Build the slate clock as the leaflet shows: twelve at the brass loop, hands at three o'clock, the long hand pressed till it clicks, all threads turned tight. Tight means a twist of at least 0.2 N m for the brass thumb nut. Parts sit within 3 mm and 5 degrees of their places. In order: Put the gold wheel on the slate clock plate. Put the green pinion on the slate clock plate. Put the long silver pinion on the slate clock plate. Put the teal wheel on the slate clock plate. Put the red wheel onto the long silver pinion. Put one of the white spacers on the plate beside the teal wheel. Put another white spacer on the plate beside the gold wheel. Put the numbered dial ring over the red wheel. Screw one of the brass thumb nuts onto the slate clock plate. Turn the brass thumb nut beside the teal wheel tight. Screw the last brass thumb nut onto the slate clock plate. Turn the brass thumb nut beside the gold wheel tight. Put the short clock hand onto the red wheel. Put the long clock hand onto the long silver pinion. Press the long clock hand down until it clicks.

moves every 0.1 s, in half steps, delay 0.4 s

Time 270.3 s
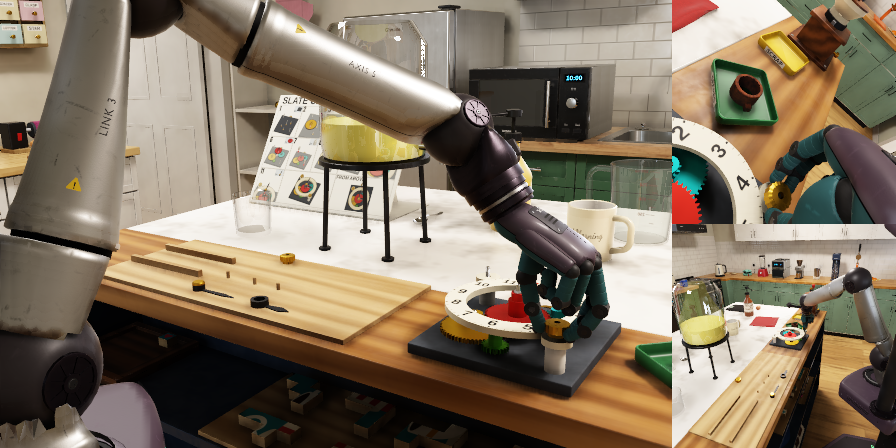C515 R556573411499600501581501442019t514529624i524563625m507562625r490542556l478542551e453483403

R501498502498618501500
R501498502500608503500
R501498502500592503500
R501498502500572503500
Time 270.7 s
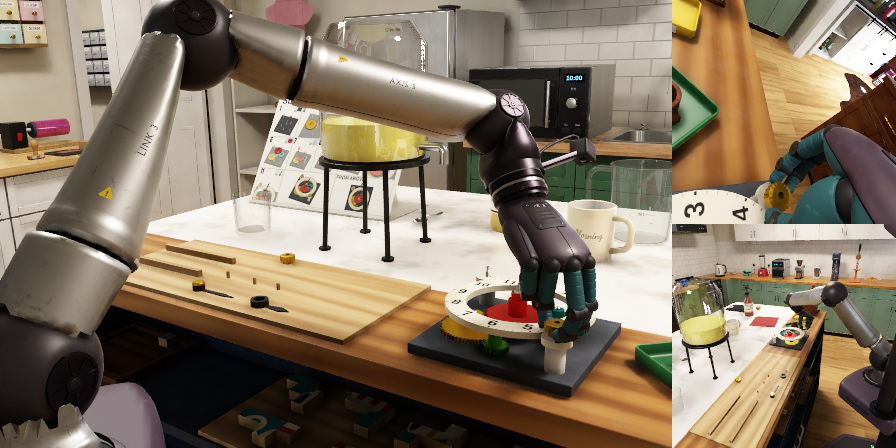C515 R556573411501600501520500402019t514529624i524563625m507562625r490543556l478542551e461496420

R500496500498550501500
hold
hold
R500498500501502502500
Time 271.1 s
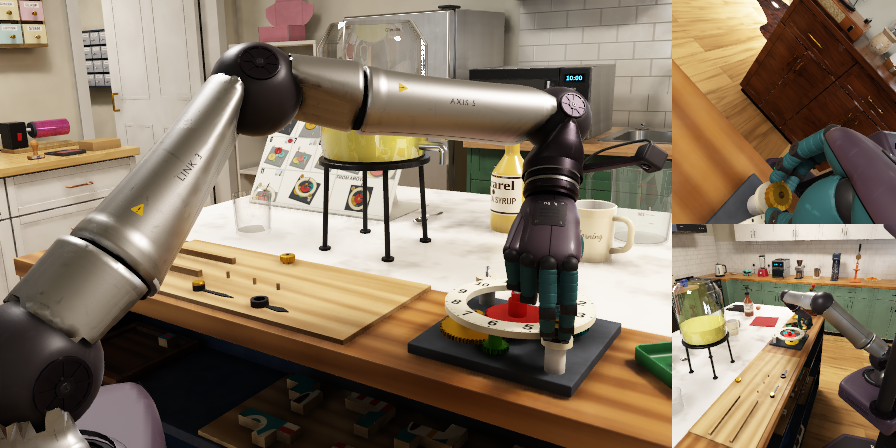C515 R556573411500600500459500409019t514529624i524563626m507563625r490543556l478542551e477509424

Rt506513497m499492497
hold
Rt504511497i499493498m499494497
R502496499t501504499i500497499m500498499
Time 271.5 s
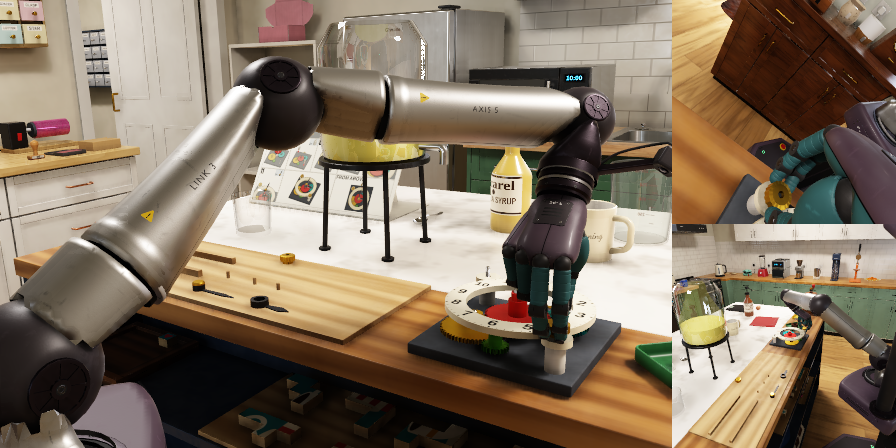C515 R556573411500600500444500417019t514529624i524564626m507563626r490543556l478542551e482513423

R502494499500494500500t499499500i500501500m501501500
R500492500500476500500t499497500i500503500m501503500
R500492500500452500500t500495500i500505500m501505500
R497492500500420500500t500491500i500508500m500509500r500499502l500499501
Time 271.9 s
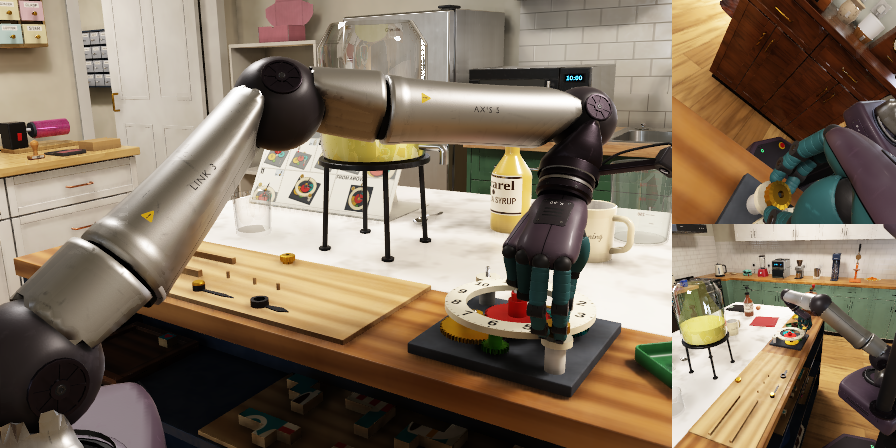C515 R556573411500600500444500417019t515529624i524564626m505563625r490543556l478542551e482513423

R497496500498390501500t501494500m500509499r500498506l501498505
R496496498497372500500m500505500r500499505l501499504
R496498501497362500500m500501500r500499503l501499506
R497498500499360498500m500498500r500498504
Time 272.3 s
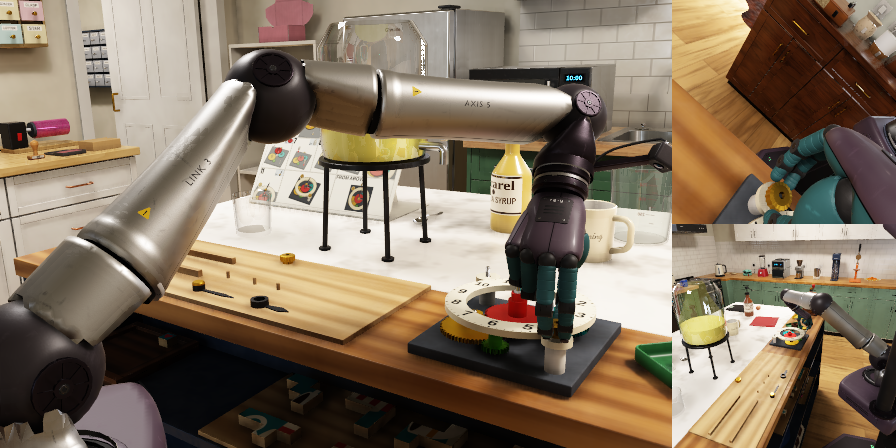C515 R557572411500600501459501409028t514525624i524568626m506568626r490543556l478542551e480511423

R497498500500360500500l500499504
R497500500500360500500l500500502
R496500501499360498500r500500502
R496498501499374498500r500501501
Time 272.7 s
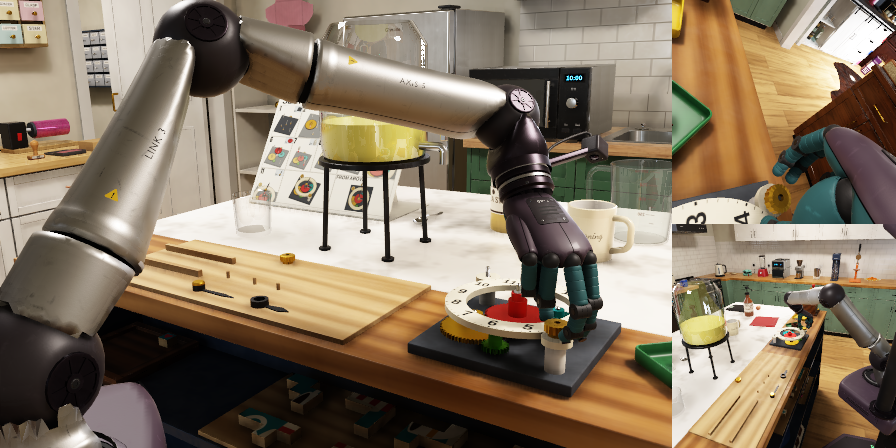C515 R557572411500600501531501405038t515521624i524573626m506574625r490541561l479540557e464498421

R496496501500390497500r500501501
R497496500500402497500
R499496498500410497500
R499496496500414497500
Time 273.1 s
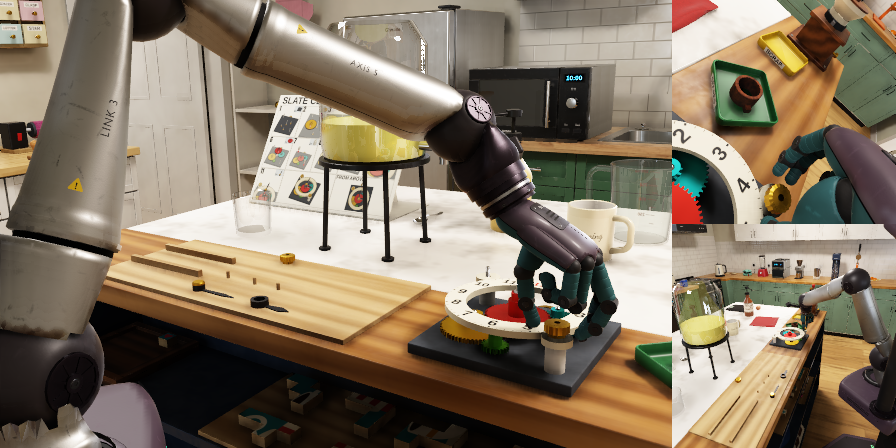C515 R556572411499600501591502458038t515520624i524573626m506573625r490539565l478539559e453484404

R499496496500416497500
R499496496502416499500
R500496497502410499500
R502494499502404499500
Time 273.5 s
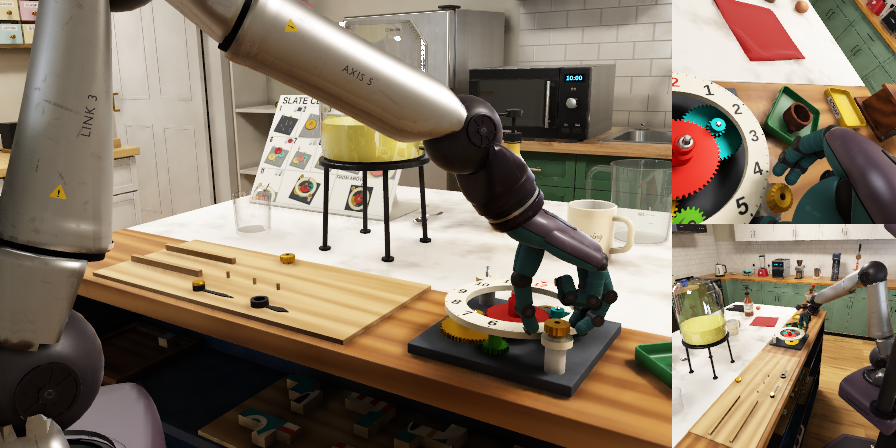C515 R556572412499600500599501514038t515520624i524573626m506573625r490540566l478539559e454478386

R500494500503392500500
R500496500503378500500
R500496500503368500500
R499496498503362500500
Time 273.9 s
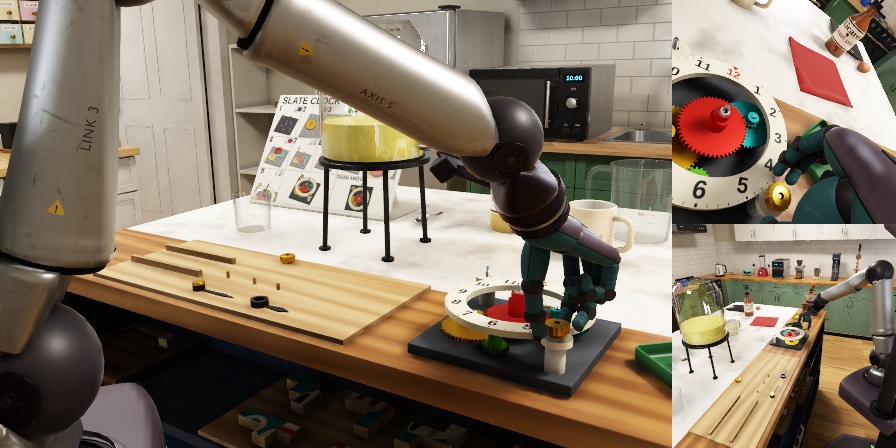C515 R556572411499600499580501561038t515520624i524573626m506573625r490540566l478539559e460478373

R498498497504360502500
R498498497502360503500
R499500496501360502500
R499500496500360503500
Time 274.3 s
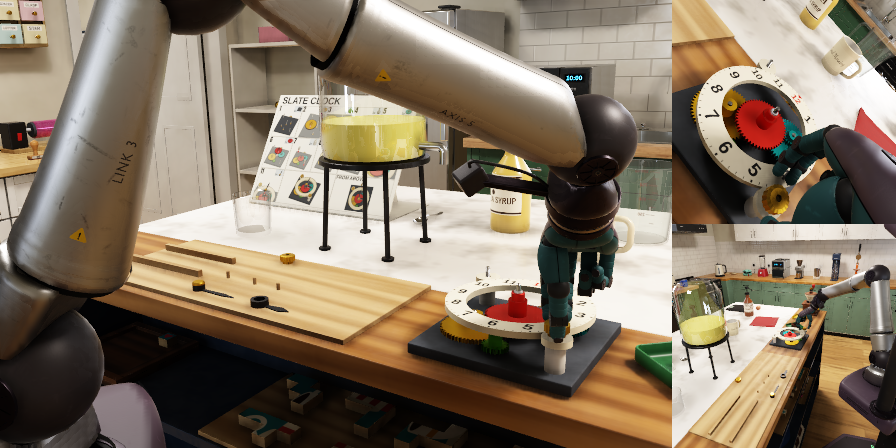C515 R556572412501600499521501598038t515520624i524573626m506573625r490540566l478539559e474484364

R498500497500374503500
R498500497500398503500
R498500497498430501500
R496500498498462501500
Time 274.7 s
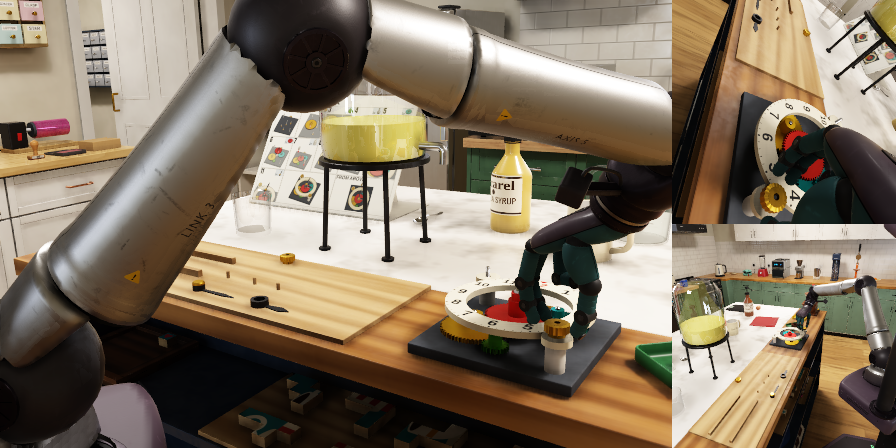C515 R556572412501600500442501581038t515520624i524573626m506573625r490540566l478539559e492498361

hold
R499498498
R499498498
hold
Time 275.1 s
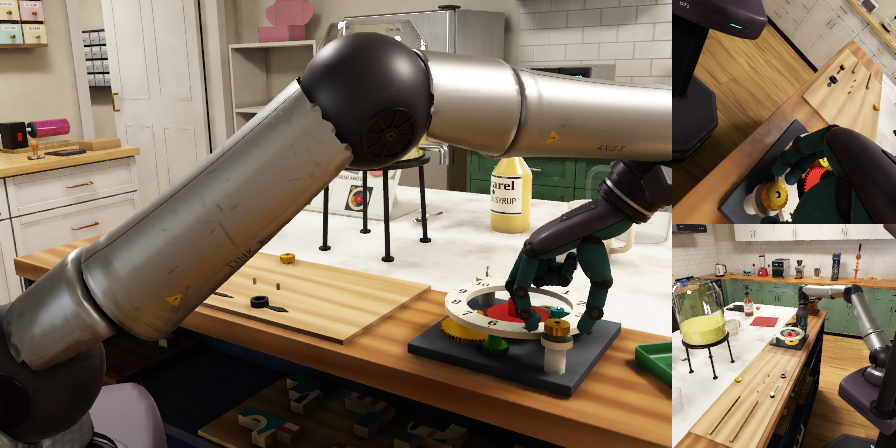C515 R556572412501600501407500537038t515520624i524573626m506573625r490540566l478539559e503509369

Rt500504500i499494500m500495500
R499502498
R499504498t500504500i500494499m500495500
R499504498t500504500i500494499m500495500
R498504497i500495500m500495500
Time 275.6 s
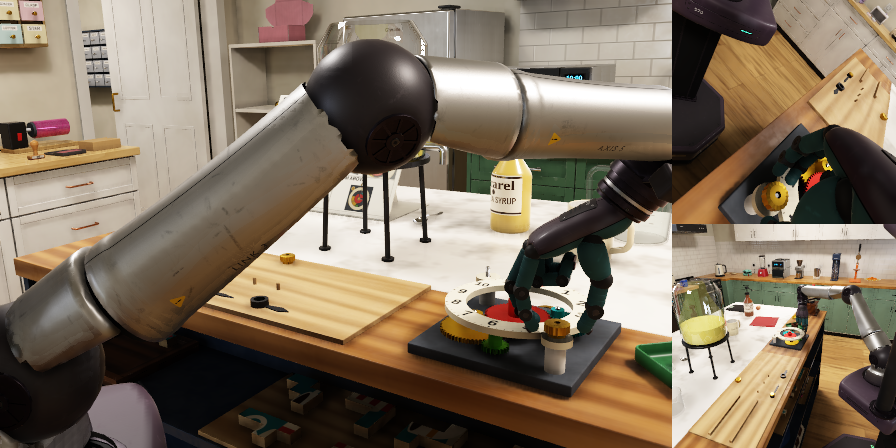C515 R556572412500600500406500534038t515520624i524573626m506573625r490540566l478539559e504510370

Rt500503500i500501500m500495500
Rt500504500m500495500
R499500498m500501500
R499500498500502500500t500501500i500499500m500498499
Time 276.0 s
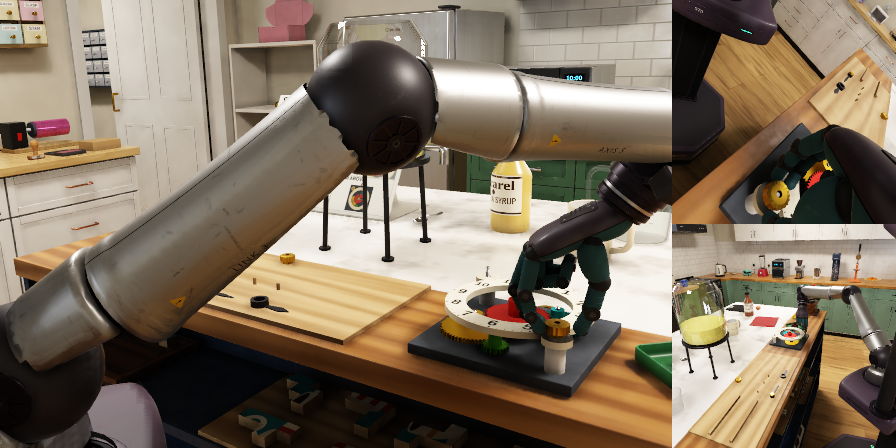C515 R556572412500600500406500534027t515525624i524566625m506567625r490540566l478539559e504511370

R499500498500506500500t500505499i499496500m500495498r500500499l501500499
R497500500500514500500t500510497i499493499m500493497r500500497l501500497
R499498498500526500500t500509498i499495499m500494498
R499498498500540500500t501510498i500495499m499494498r500500497e484478484
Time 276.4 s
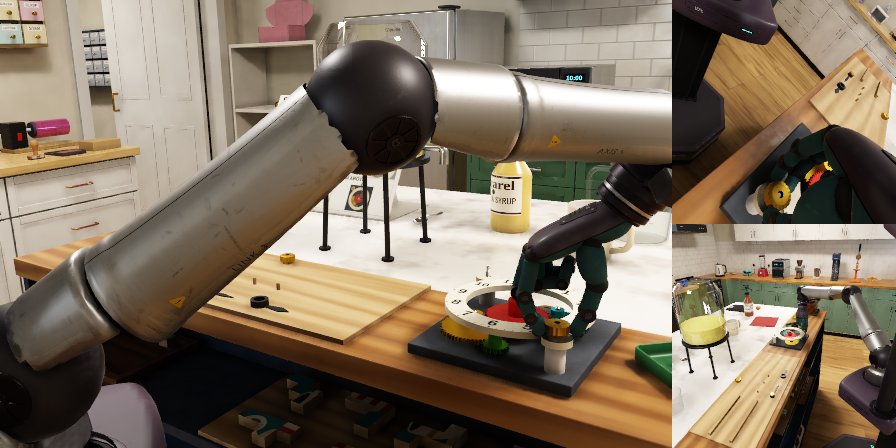C515 R556573411500600500406500534023t515528624i524567625m506564626r490540566l478539559e504510370

R499498498500558500500t501509498r500500497l501500498
R499498498500578500500l501501498
R499498498502598499500m500494498r500500497l500500498
R497498500502612499500r500501497l500500498
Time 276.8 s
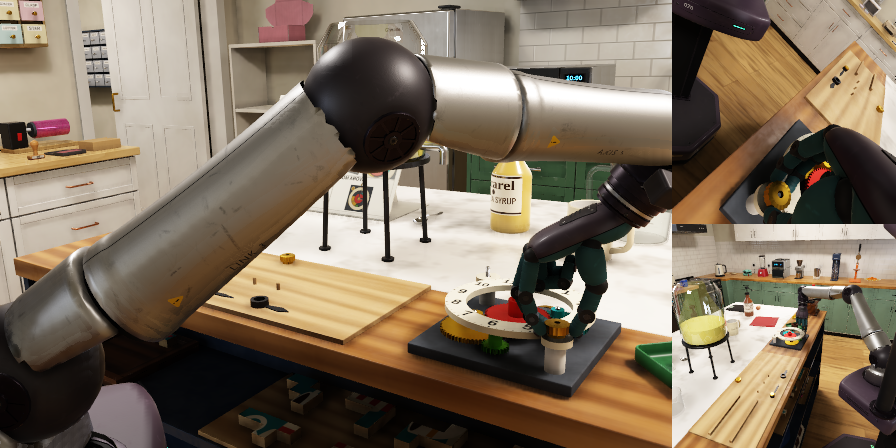C515 R556573412500600500409500540020t515529624i523564625m507563625r490540563l479539557e504510369

R497498500502622499500
R497498500500624500500r500501498l500501498
R497498500500624500500t502512497r500501498l500501498
R497500500502624499500t502514496i499496498
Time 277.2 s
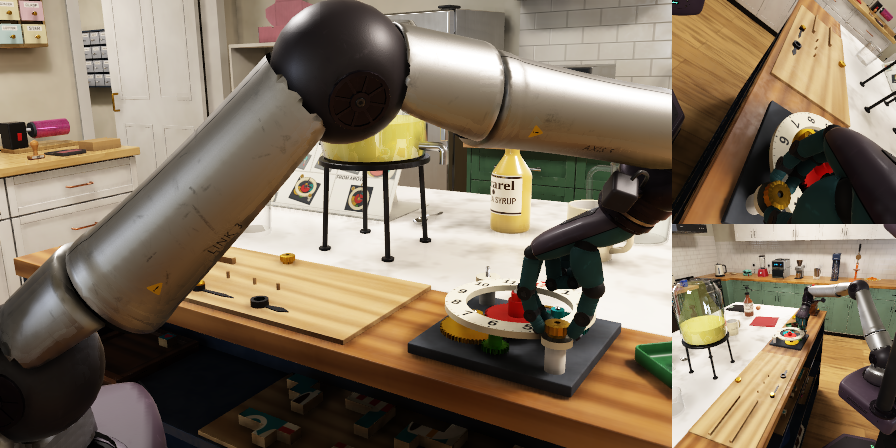C515 R556573411500600500433500574019t515529624i524564625m506562625r490540560l479540555e497502364

R497500500500626497500t503515496i499495498m500494498r500501499l500501499
R497498500500622497500r499501499
R498498501499612498500
R498498501499602498500r500501499
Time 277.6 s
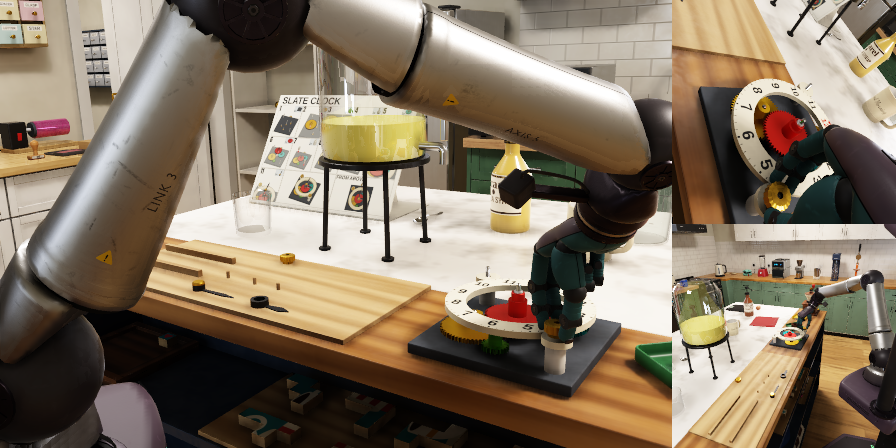C515 R556573411499600500499500600019t514528624i524563625m506562625r490541557l478541552e482489361

R498498501499594498500
R497498502499588498500
R498498504499582498500
R498498504499580498500
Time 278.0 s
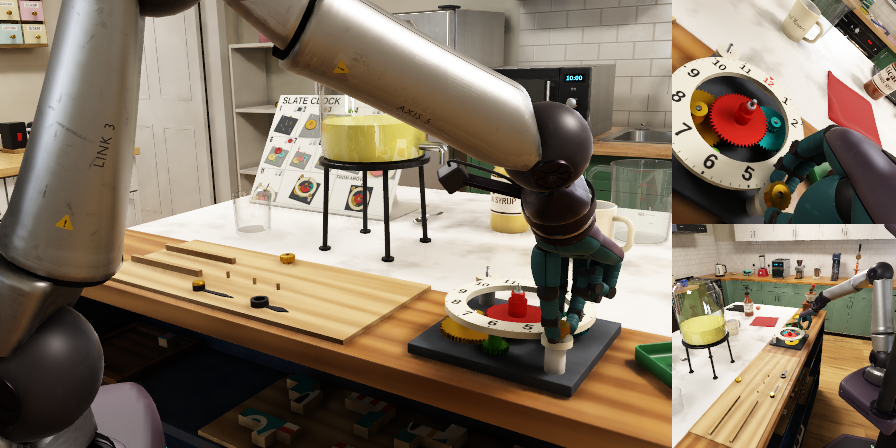C515 R556573411499600500566501575019t514529624i524563625m506562625r490542556l478541551e466480368

R500500503499582498500
R500498503499586498500e476518603
R500498503497594500500
R500498503496608498500
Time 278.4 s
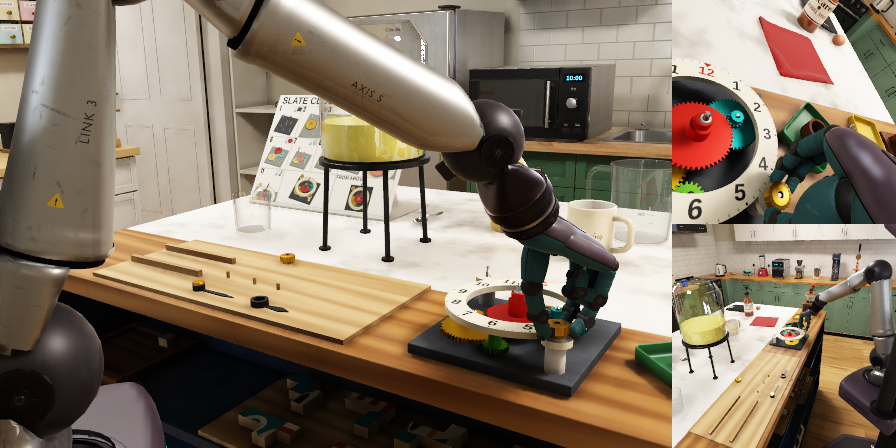C515 R556573411499600500595501530019t514529624i524563625m506562625r490543556l478542551e457478379

R500498503496618498500
R501496502494624499500t505514496
R501496502496624501500
R501498502497624500500
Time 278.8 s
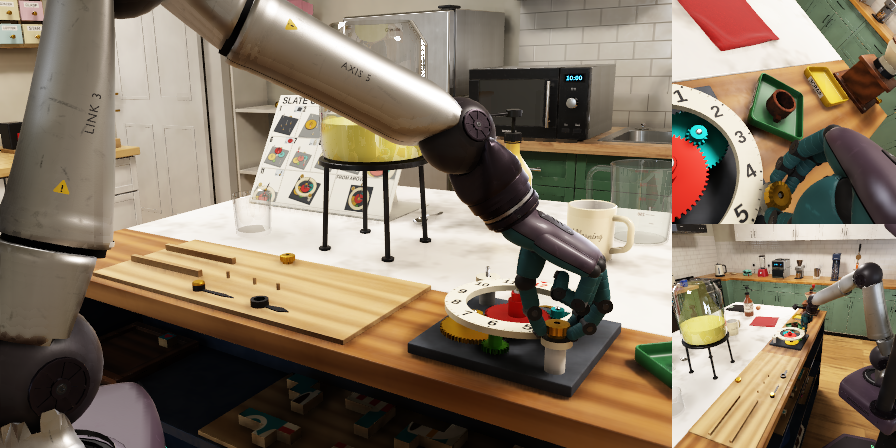C515 R556573411499600502598501480019t514529624i524563625m506562625r490543556l478542551e453480395

R501498502497624500500
R501498502498624501500
R501498502498618501500
R501498502500608503500
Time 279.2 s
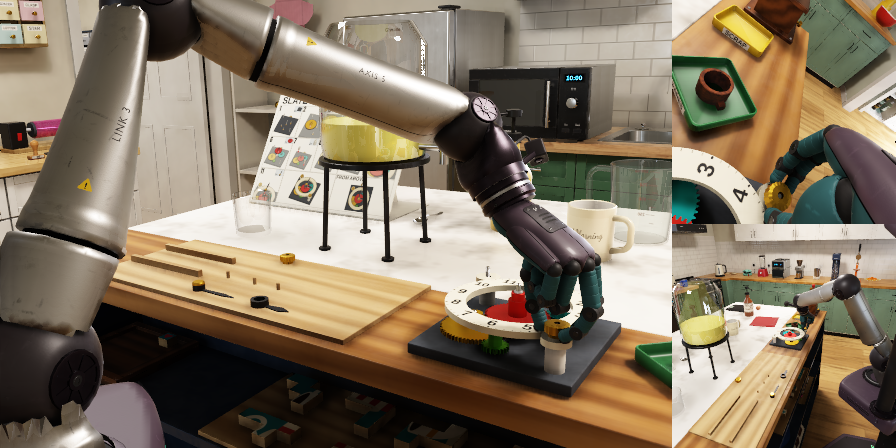C515 R556573411500600501561501420019t515528624i524563625m506562625r490543556l478542551e456490415

R501498502500590503500
R500498500500570503500
R500498500500546503500
R500498500498526501500
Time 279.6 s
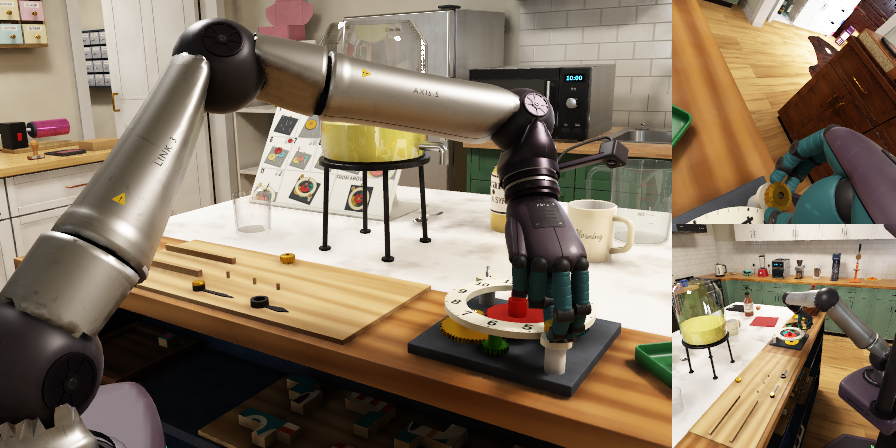C515 R556573411501600501492501400019t515529624i524563625m506562625r490543556l478542551e469504425

hold
hold
hold
hold
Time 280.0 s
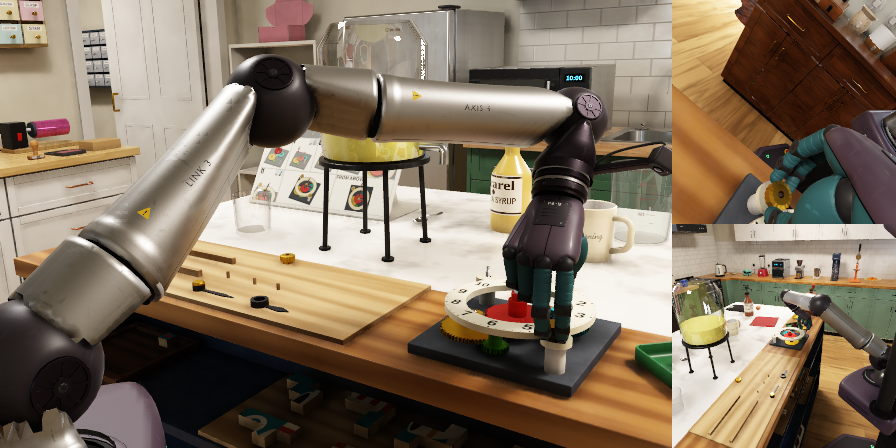C515 R556573411500600500448500414019t515529624i524564625m506563626r490543556l478542551e481512424

R502496499500496500500t502507498i499497499m500496498
R502494499500490500500t501500500i500500501m500499500
R502492499500472500500t500498500i500502500m500502500
R499490498500448500500t500496500i500504500m500504500
R499492498498414501500t500492500i500508499m500510499r500499502l500499501
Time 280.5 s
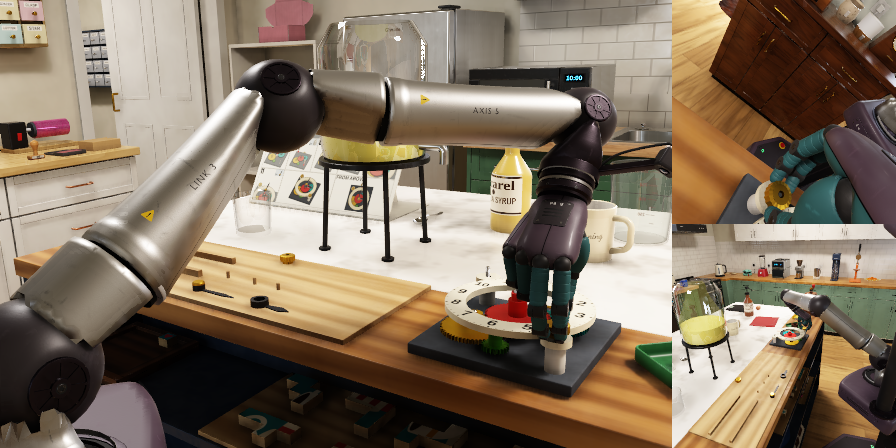C515 R556573411500600500444500417019t515530624i524564625m506563626r490543556l478542551e482513424

R497494500498384501500i500506500m500509499r500498506l500499504
R496496501498364501500i500504500m500506499r500499505l500499503
R496498501498356501500m500501500r500499503l501499505
R496498501497354500500m500499500r500500502l500500503
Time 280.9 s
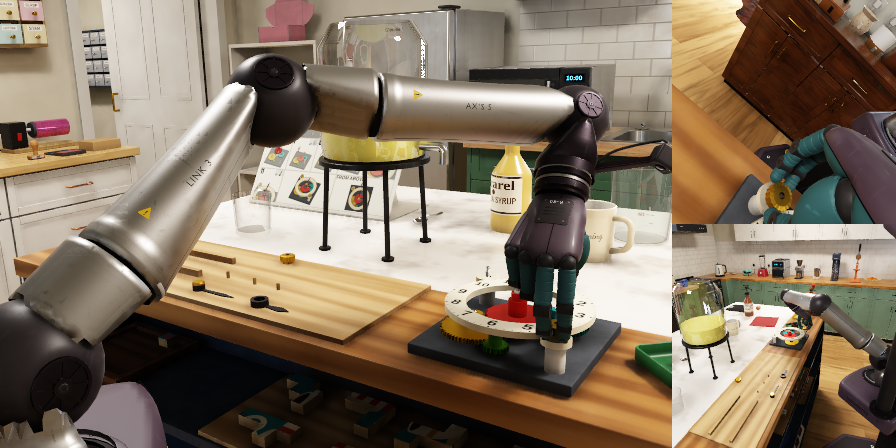C515 R557572411501600500455501411024t515527624i524566625m506566626r490543556l478542551e479511424

R497500500499352498500r500500502l500500503
R497500502499352498500r500500502l500500502
R497498502499356498500r500500502
R497498502499374498500r500500502
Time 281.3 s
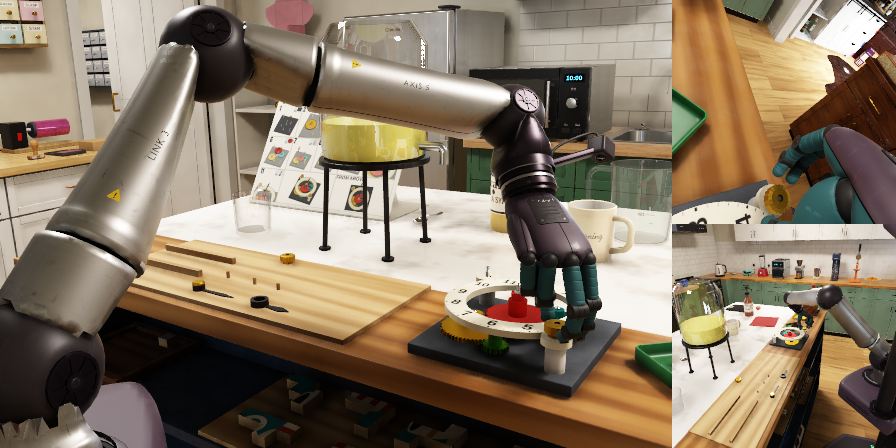C515 R557572411500600501526501403038t515521624i524572625m506574625r490541561l478540555e462497422

R497496500500394497500r500500502
R497496500500408497500r500500502l501499501
R499494498500416497500
R500494497500418497500
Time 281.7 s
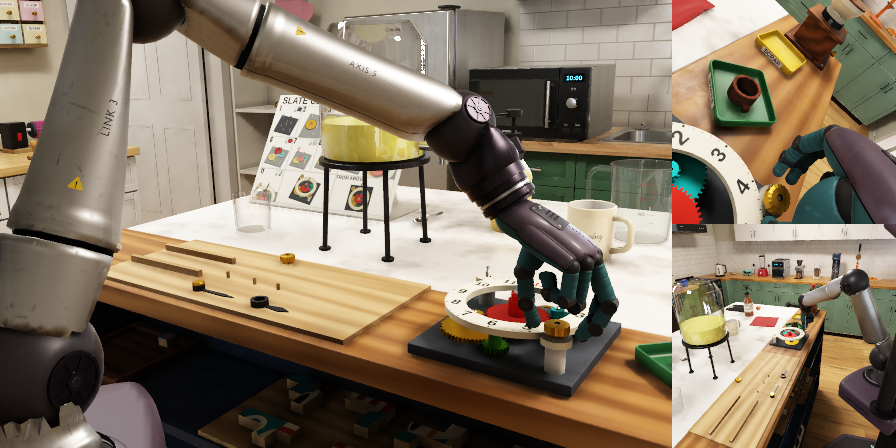C515 R556572411499600501590501457038t515520624i524573625m506573625r490541563l478540558e452483403

R499494496500418497500
R500496497502416499500
R499496498502408499500
R500496500503400500500
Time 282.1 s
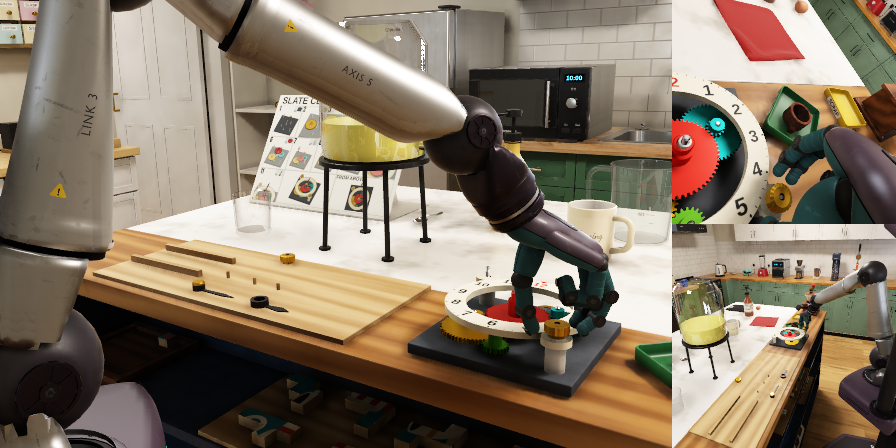C515 R556572412499600500599501514038t515520624i524573625m506573625r490541566l479539559e455478385

R500496500503388500500
R500496500503374500500
R500496500503362500500
R499496498503356500500
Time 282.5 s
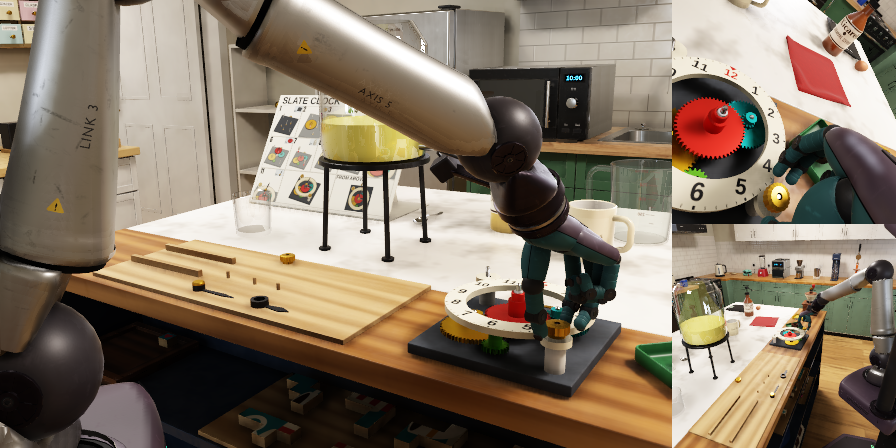C515 R556572411500600499581501559038t515520624i524573625m506573625r490541566l479539560e461478373

R498498497503364500500e613580490
R498500494501386502500
R497500495500414503500
R496500498500450503500
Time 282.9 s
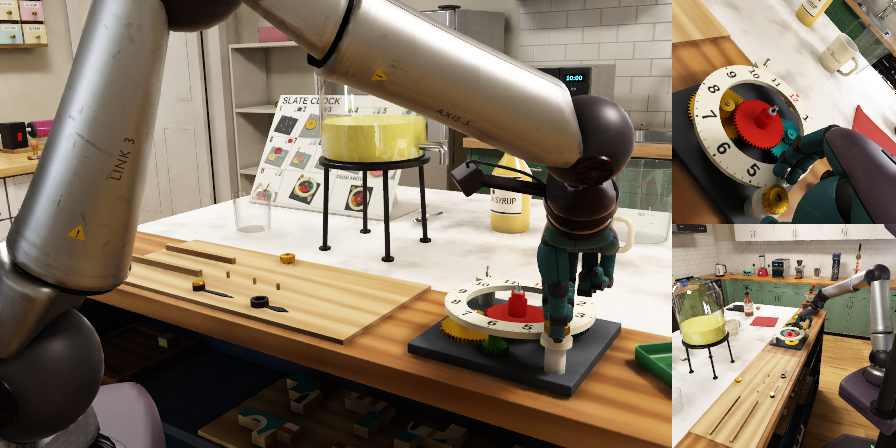C515 R556572412500600499523501597038t515520624i524573625m506573625r490541566l479539560e475485363

hold
hold
R499498498
hold
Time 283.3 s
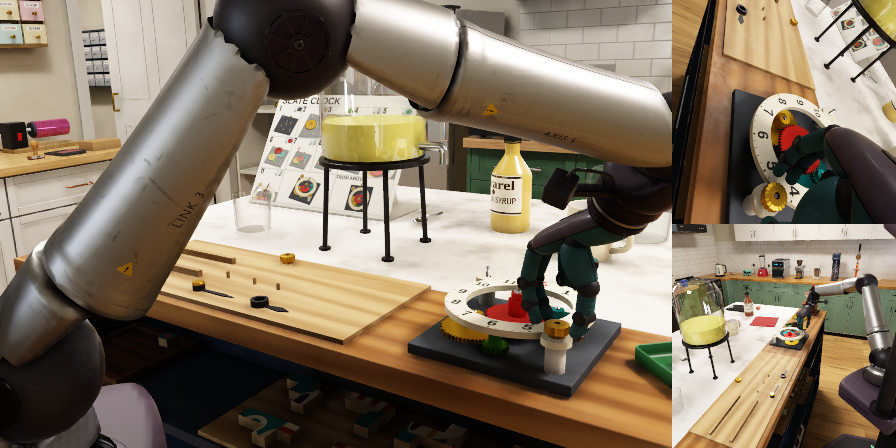C515 R556572411501600500454500589038t515520624i524573625m506573625r490541566l479539560e491496362

Rt500503500i500497500m500497500
R499502498t500504500i500496500m500495500
R499504498t500504500i500496500
R499504498t500504500i500496500m500495500
R499504498i500496500m500495500
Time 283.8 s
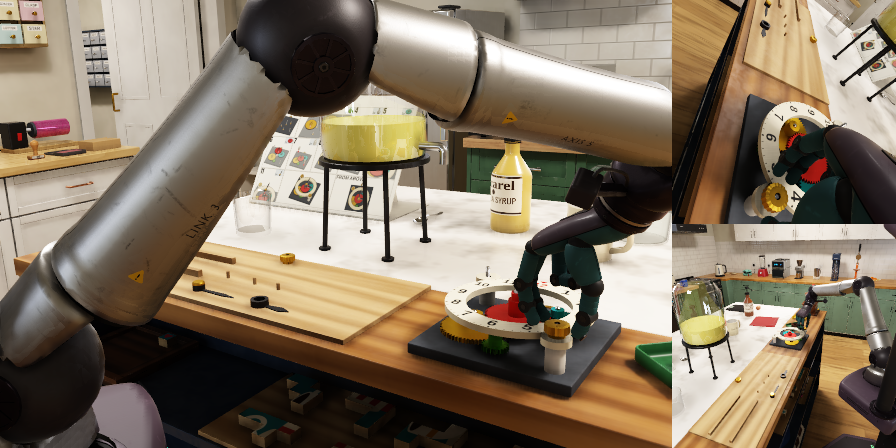C515 R556572411500600500446500584038t515520624i524573625m506573625r490541566l479539560e494499363

Rt500503500i500496500m500495500
Rt500503500i500496500m500495500
Rt500504500i500496500m500495500
Rt500501500i500501500m501500500
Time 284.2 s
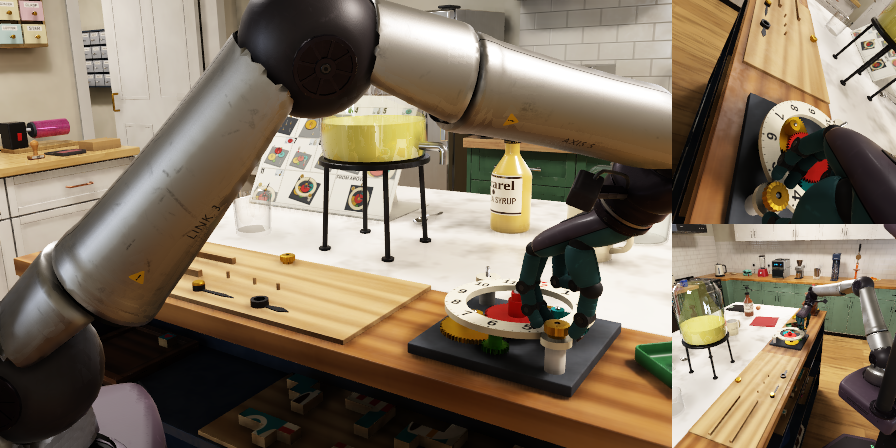C515 R556572411500600500446500584028t515525624i524568625m506568625r490541566l479539560e494499363

R499500498500504500500t500504499i499498499m500499499
R499500498500510500500t501509498i499496499m500496498r500500497l500500498
R499500498500522500500t501513496i499493498m499493497l501500497
R497498500500534500500r500500497
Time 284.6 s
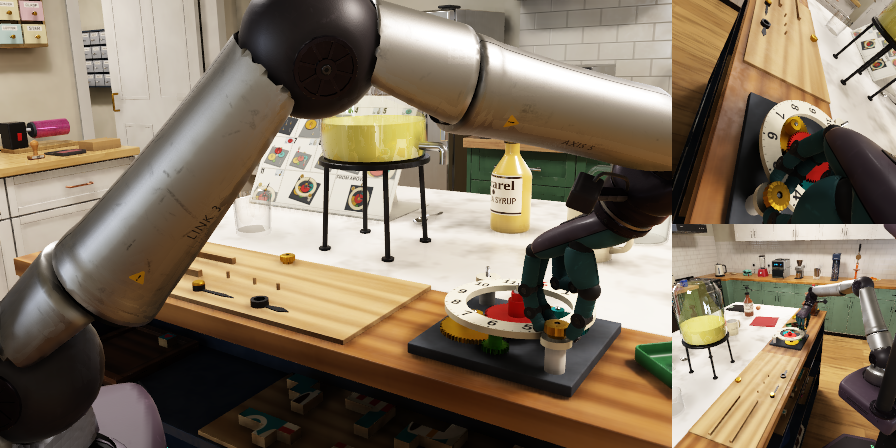C515 R556573411500600500446500584021t515527624i524564626m506562626r490541566l479539560e494499363

R497498500500552500500t501513497i499492498m500493498r500500497l501500497
R497498500502568499500m500493498
R497498500502588499500r500500497l500500498
R499498498500604500500t502514496i498494498r500500497l500500498
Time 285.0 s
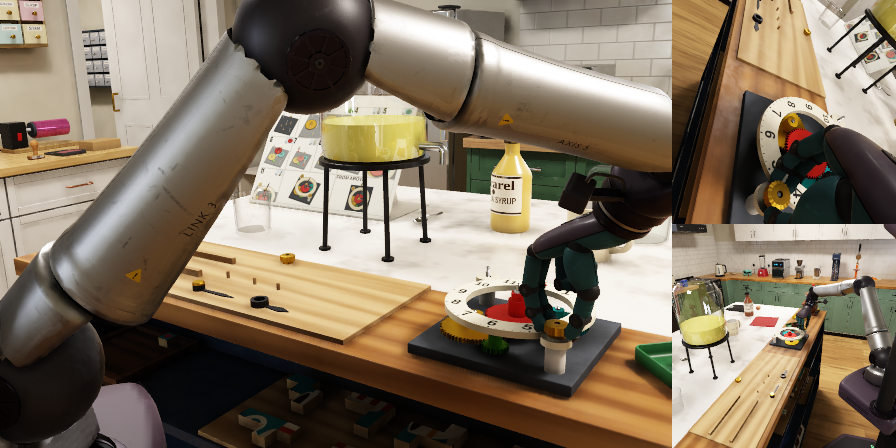C515 R557573411500600500453500588019t515529624i524564625m506562625r490540563l479539557e493498363

R500498500500612500500
R500500500499616498500t503514496r499501497l500501498
R498500501499618498500
R497498500499618498500
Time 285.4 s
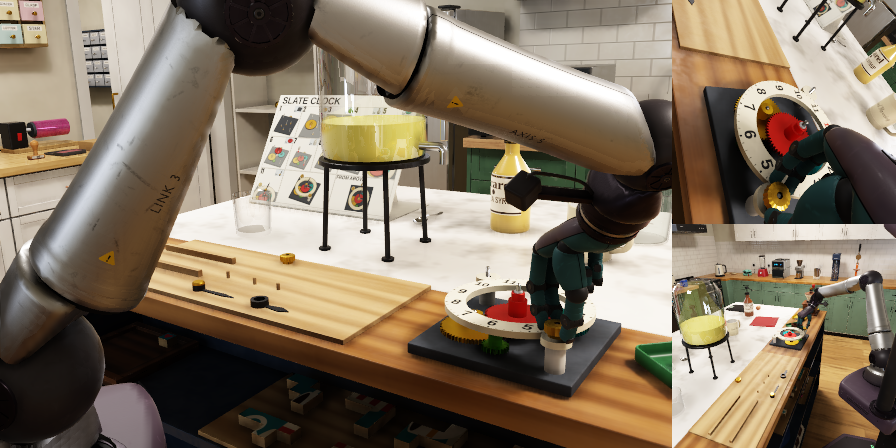C515 R556573411500600500493500600019t514528624i524563625m506561625r491540560l479539555e485491361

R497498500500608497500m500495498r500501499l500501499
R498498501500596497500
R498500501500586497500
R498500501499582498500r500501499l500501499
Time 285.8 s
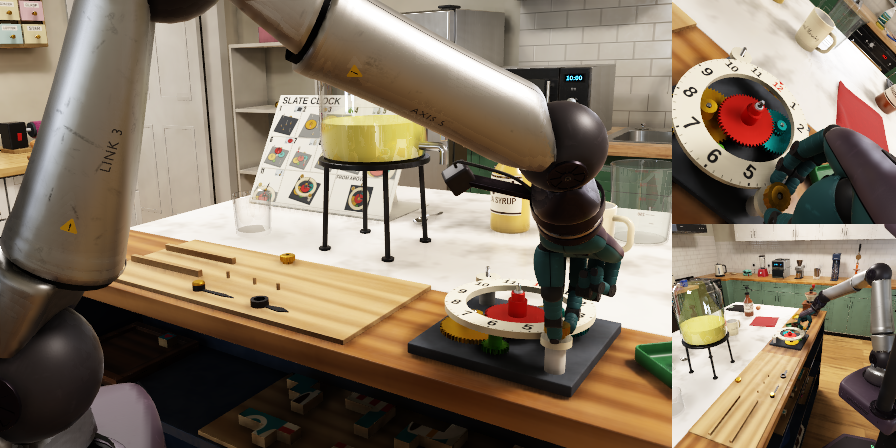C515 R556573411499600499559501581019t514528624i523563625m506561625r490541557l479540552e469482366

R500498503499580498500
R500498503499580498500
R500500503497588500500e476520608
R501498502497600500500
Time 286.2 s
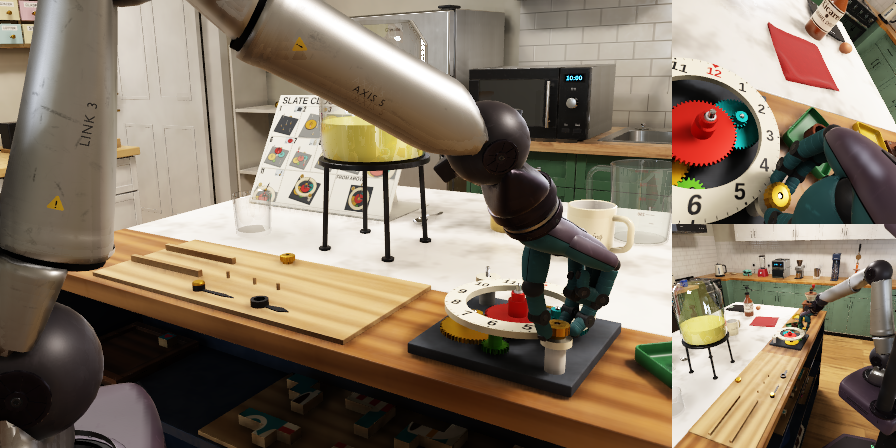C515 R556573411499600500593500536019t514528624i523563625m506561625r490542557l478541552e459478377

R501498502497610500500
R501498502496616498500
R501498502496618498500
R501498502497618500500
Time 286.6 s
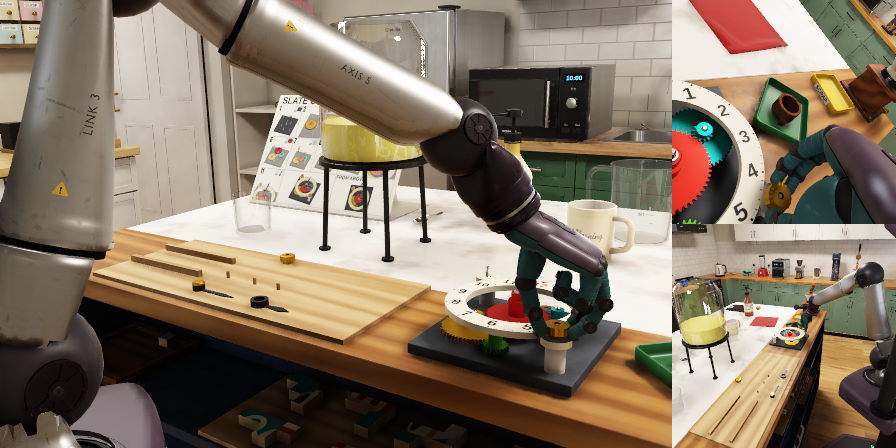C515 R556573411499600501599501486019t514529624i523563625m506562625r490542556l478542551e453479391

R500498503497610500500t505514496r500501500
R501498502498600501500
R501498502498580501500
R501498502498562501500
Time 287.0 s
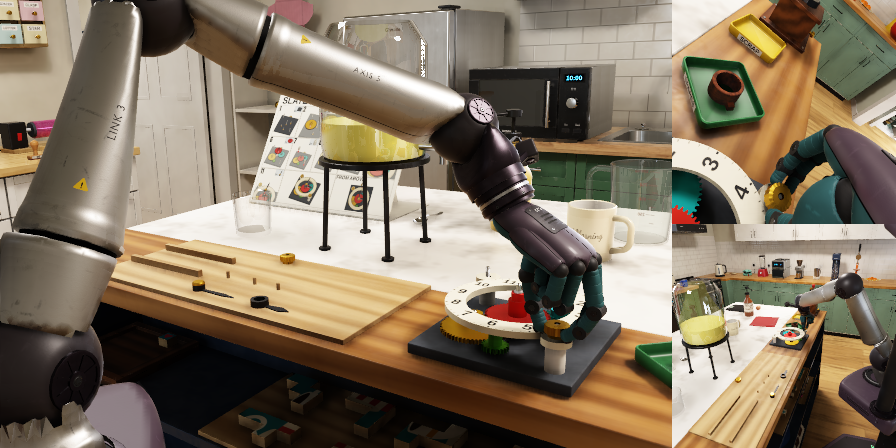C515 R556573411500600501568501427019t513528624i523562625m506562625r490542556l478542551e453487411

R501498502498538501500
R501498502
Rt506514497m500492497
hold
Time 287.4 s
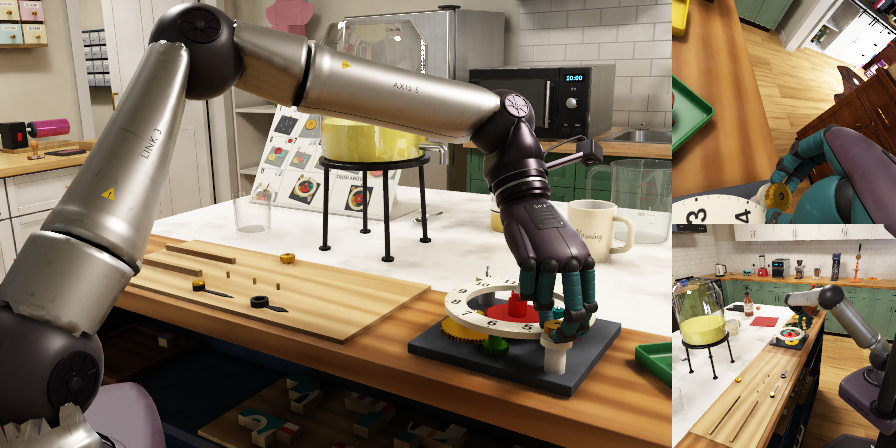C515 R556573411501600500519500402019t513529624i523563625m506562625r490543556l478542551e462499423

hold
R501496502t503508498i500496499m500495498
R503494500498492501500t500501500i500499500m500499500
R503492500498474501500t500498500i500502500m500502500
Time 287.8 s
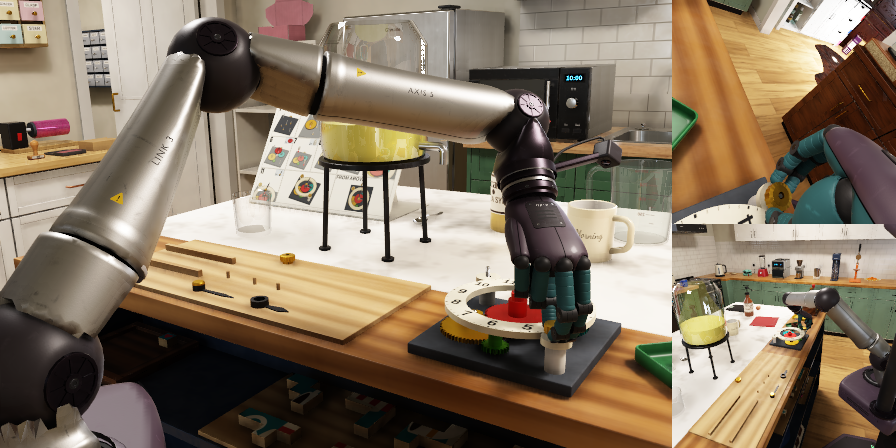C515 R556573411501600500506500400019t514529624i523563625m506562625r490543556l478542551e466502425

R503490500500448500500t500496500i500504500m500504500
R500492500500412500500t501493499i500508500m500509499r500499501l500499501
R496494498500384500500t501494500m500509499r500500503
R494498499498364501500i500505500m500506500r500499504l501498505
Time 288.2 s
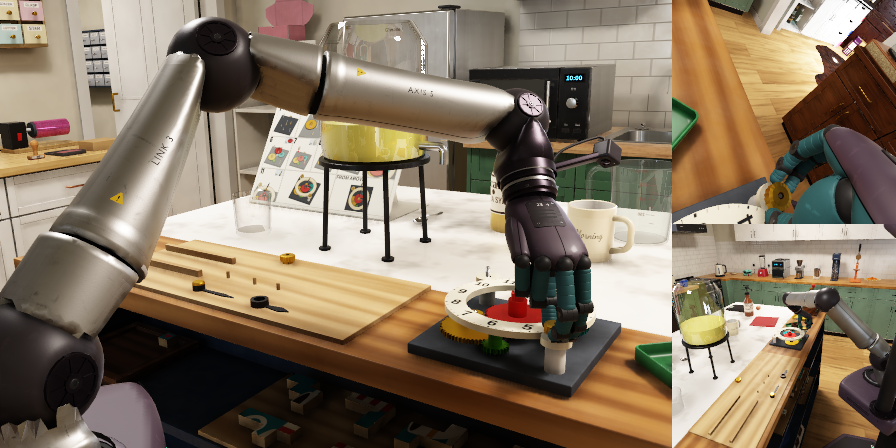C515 R556573411500600500508500400021t513528624i524564625m506563626r490543556l478542551e466502425

R496498498498358501500m500501500r500497504l501499504
R497500500499368498500r500498506l501498504
R497498500500380497500r499500504l501498503
R497498500500392497500r500500504l501499503
